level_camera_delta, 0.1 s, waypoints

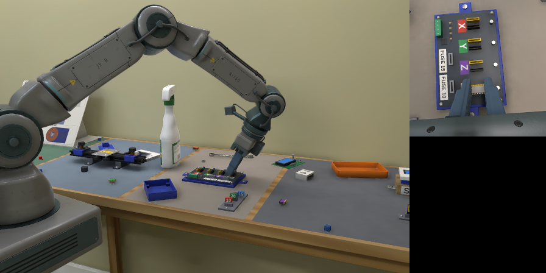R 74 350 1062, -43 88 19, 39 0 92, 17. Base. Camera 382, 0 23 97, 100 1 0

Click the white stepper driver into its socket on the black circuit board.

R500500500499499499483 B501500500
